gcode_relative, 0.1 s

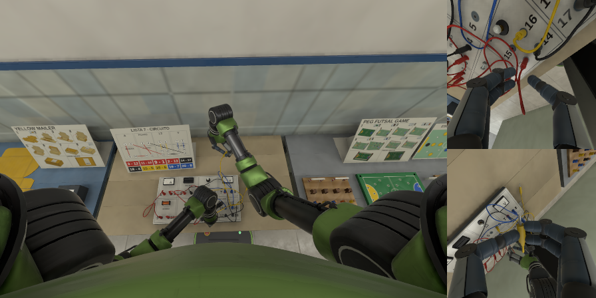R 464 -13 272, -40 -35 -85, -39 -77 51, 6, tips 0 -11 127, 12 12 131, -12 12 131. L 203 101 104, 6 30 -95, -81 -55 -22, 19, tips 0 19 146, 12 -18 147, -12 -17 147. Base. Head 0 62. Camera 96 0 1024, 47 0 -88, 0 -100 0

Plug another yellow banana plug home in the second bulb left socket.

T1 G91 G1 X-0.2 Y2.3 Z2.4 A-0.1 B-0.1 C-0.3 S0.0
T2 G91 G1 X4.1 Y0.2 Z15.4 A-2.1 B-1.3 C0.8 S22.7
T2 M100 (thumb) 0.0 1.5 0.2
T2 M100 (index) 0.0 -1.3 -0.2
T2 M100 (middle) 0.0 -1.3 -0.3
